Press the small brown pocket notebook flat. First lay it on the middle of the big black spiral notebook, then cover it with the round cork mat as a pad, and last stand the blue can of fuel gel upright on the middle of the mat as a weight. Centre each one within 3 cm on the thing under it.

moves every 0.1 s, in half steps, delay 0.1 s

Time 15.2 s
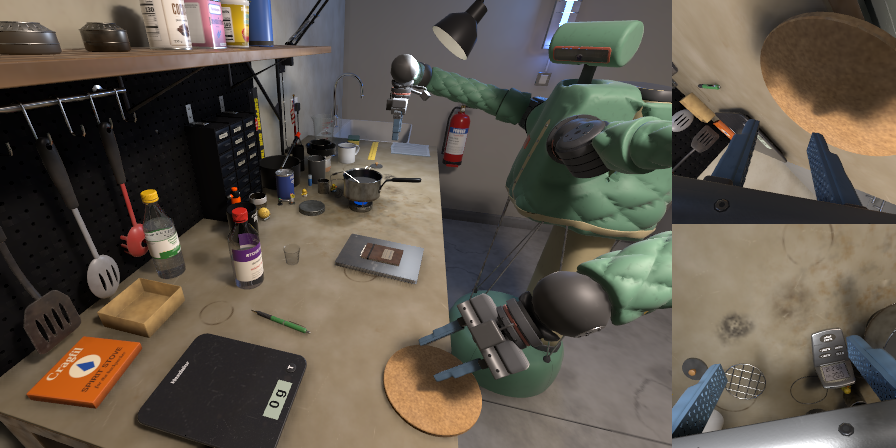C530 R551576540500600500475500403110e596536658 L536613334421560506531550419045e693523345

L550488510527480523500
L548490510527480523500
L546494510527480523500
L542500508527480523500
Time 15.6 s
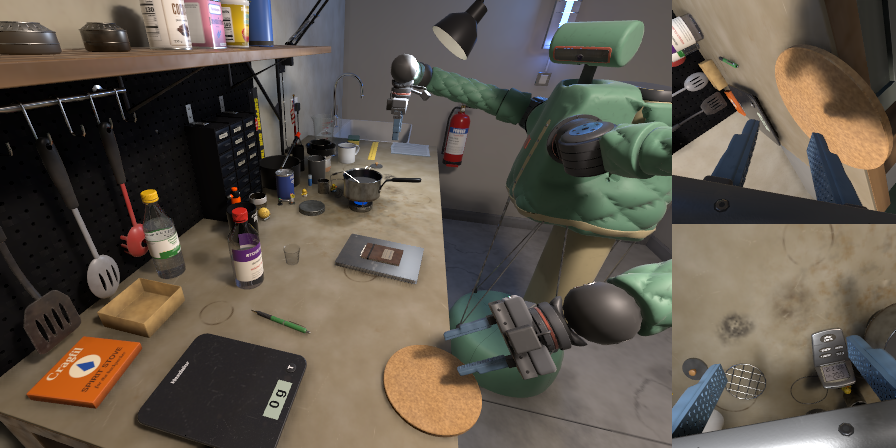C530 R552576540500600500475500403110e596536658 L545612336411546504532569435045e711536344

L540504508529480523500
L534508508527480523500
L532512505527480523500
L530516505527480523500
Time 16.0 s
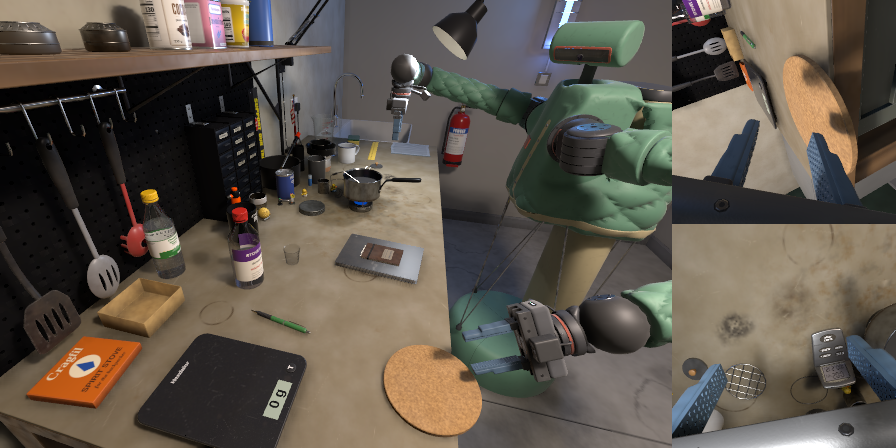C530 R552576540500600500475500403110e596536658 L552614337405530498527585455045e724556346

L530518505527480523500
L528518505527480523500
L528520503527480523500
L526522503527480523500e527616527
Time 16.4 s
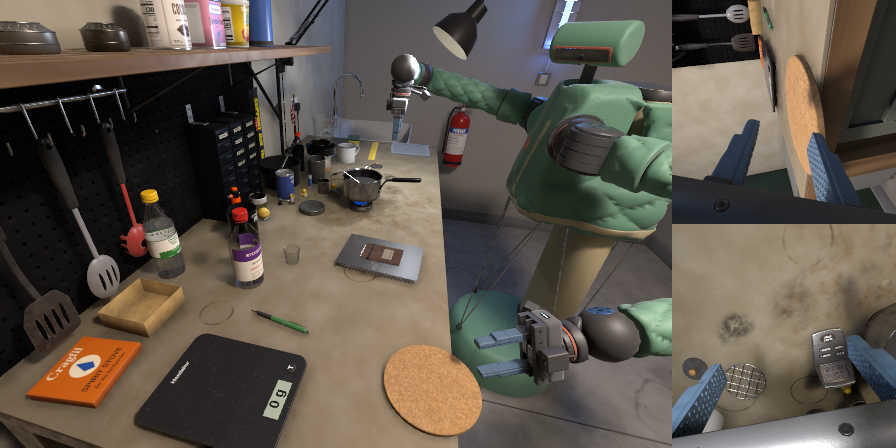C530 R551576540500600500475500403110e596536658 L557618338402517490519595473045e732574349

L522524503527480523500e519604527
L516526501525482521500e505594524
L510526498521484519500e499586522
L506520498517486515500e493560514
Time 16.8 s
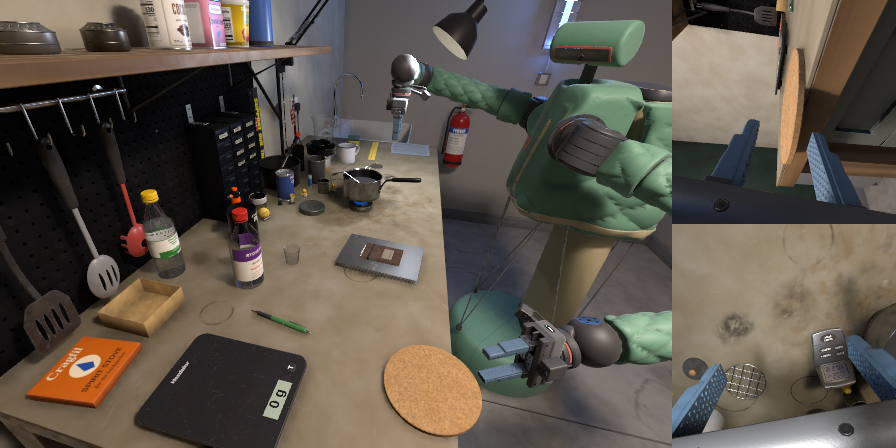C530 R551576540500600500475500403110e596536658 L561625338403503477504600495045e739600356

L502510500512492509500e488528503
L502502502506496504500e488508497
hold
hold
